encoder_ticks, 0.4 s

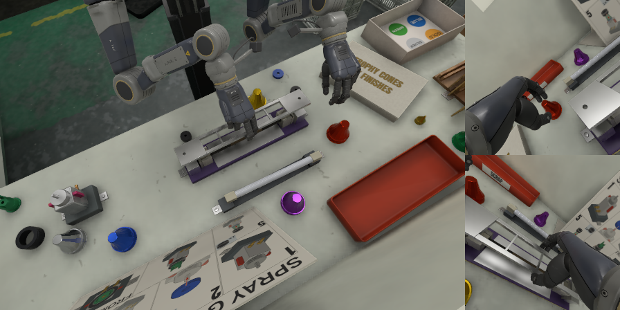R joints 2 34 -55 102 1 -94 46, 453 41 113, 2 1 -100, 98 17 2, 56, tips 16 12 124, 23 83 126, 6 83 125, -10 42 56, -22 41 51. L joints 42 6 -16 122 22 -79 -20, 457 302 137, 26 0 -97, -97 0 -26, 30, tips 15 -25 124, 24 -69 125, 6 -70 125, -10 -40 66, -21 -39 60. Torso joints 703. Base. Camera 785 -65 697, -40 7 -92, 30 95 -5
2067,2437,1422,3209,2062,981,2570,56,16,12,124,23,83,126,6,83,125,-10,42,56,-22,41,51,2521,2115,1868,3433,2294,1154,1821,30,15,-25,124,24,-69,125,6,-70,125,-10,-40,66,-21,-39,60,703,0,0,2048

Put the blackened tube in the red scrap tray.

2239,2345,1368,3365,1995,1020,2465,41,16,26,123,24,76,125,6,74,123,-11,43,56,-22,42,51,2466,2048,1820,3486,2192,1198,1899,30,15,-24,124,23,-69,125,6,-70,125,-10,-40,66,-21,-39,60,704,0,0,2048
